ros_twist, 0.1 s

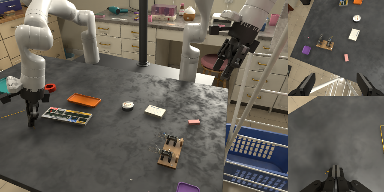R 732 -85 28, 25 -15 -96, -52 -85 0, 1. L 454 515 242, 30 -26 -92, -91 -37 -19, 85. Camera 1084 545 536, -75 -35 -56, -43 90 1

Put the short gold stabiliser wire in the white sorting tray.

right_twist: {linear: {x: 0.000, y: 0.000, z: 0.000}, angular: {x: 0.00, y: 0.00, z: 0.00}}
right_gripper: {position: 0.000}
left_twist: {linear: {x: 0.000, y: 0.000, z: 0.000}, angular: {x: 0.00, y: 0.00, z: 0.00}}
left_gripper: {position: 0.085}
